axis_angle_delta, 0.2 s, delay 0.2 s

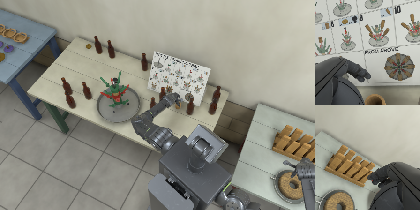R 440 -330 436, 0 0 -100, 100 0 0, 81, tips 13 -10 103, 18 89 104, 3 90 105, -11 90 102, -24 88 86. L 530 484 77, 31 -29 -91, -67 -74 1, 66, tips 12 -1 105, 20 -78 107, 5 -81 105, -8 -34 55, -18 -33 50. Base. Camera -347 -184 1727, 38 38 -84, 69 -72 -1

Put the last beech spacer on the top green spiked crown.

right position: 0.0 0.0 0.0
left position: -0.1 0.0 -4.4; rotation: 0.76 0.01 0.65 0.2; gripper: 5.5; thumb: 0.1 -0.7 0.0; index: 0.0 0.4 -0.2; middle: 0.0 0.7 0.0; ring: 0.0 0.0 0.0; little: 0.0 0.0 0.0
base: 0.0 0.0 0.0
